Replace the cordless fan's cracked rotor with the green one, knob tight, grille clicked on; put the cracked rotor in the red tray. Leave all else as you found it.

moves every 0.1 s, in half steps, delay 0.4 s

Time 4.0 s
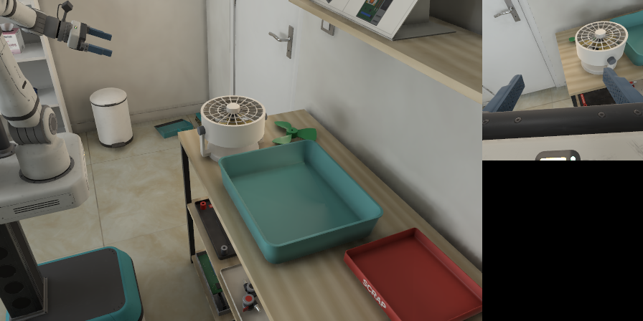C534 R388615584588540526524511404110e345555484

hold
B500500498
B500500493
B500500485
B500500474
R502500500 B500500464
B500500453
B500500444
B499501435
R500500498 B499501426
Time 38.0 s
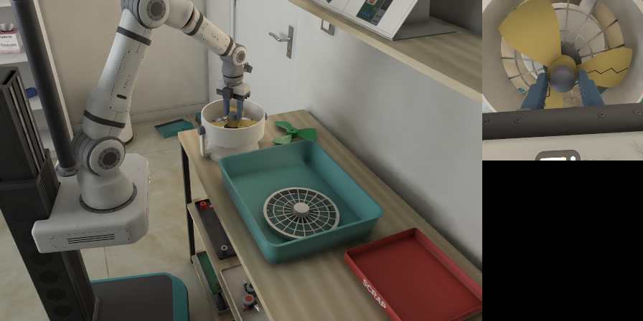C534 R491675572500600500584500446041e436565517

hold
hold
hold
R500500500500492500500
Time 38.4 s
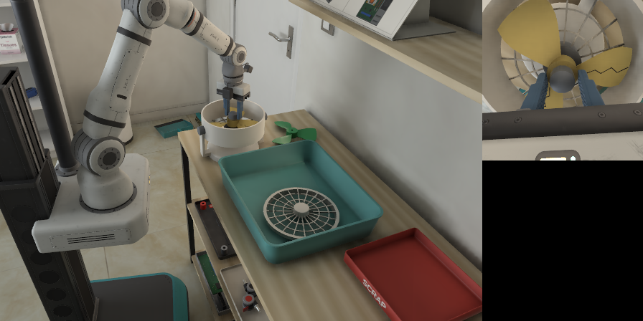C534 R491675572500600500584500446034e436565517

R500498500500454500500
R500498500500412500500
R500498500500392500500
R500498500500388500500
R500498500500388500500
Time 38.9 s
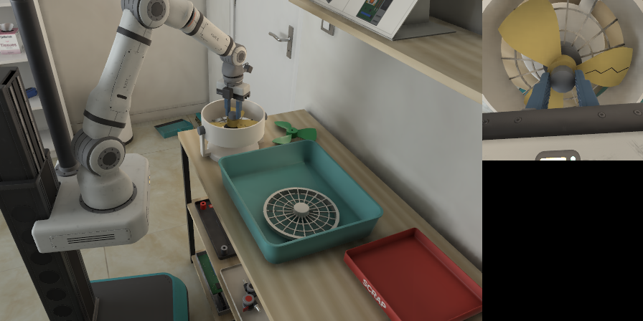C534 R491675572500600500588500452033e436565517

R500498500500388498500
R500498500500388498500
R500498500500388498500
R500498500500388498500
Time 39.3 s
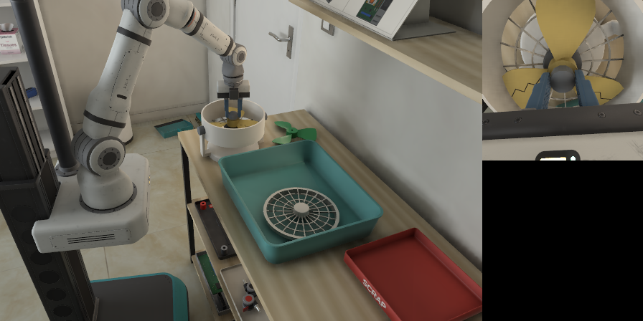C534 R491675572500600500593500538033e436565517

R500498500500386498500
R500498500500386498500
R500498500500388498500
R500498500500388498500
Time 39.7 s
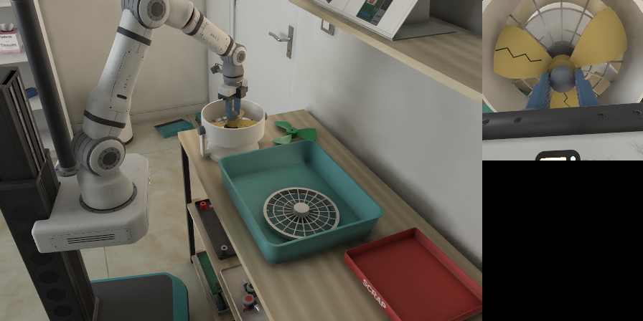C534 R491675572500600500544500590033e436565517

R500498500500388500500
R500498500498388500500
R500496500500388498500
R500496500500388498500
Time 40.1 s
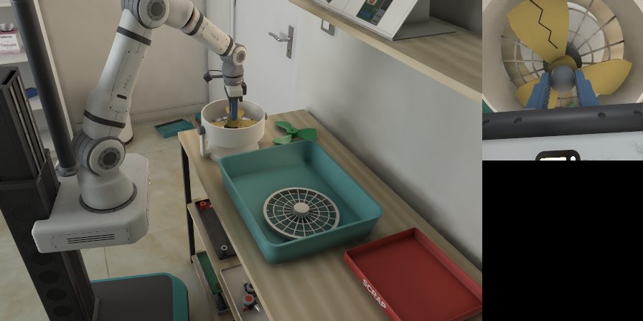C534 R491675572500600500462500593033e436564517

R500496500500388498500
R500496500500388498500
R500496500500386498500
R500496500500386498500
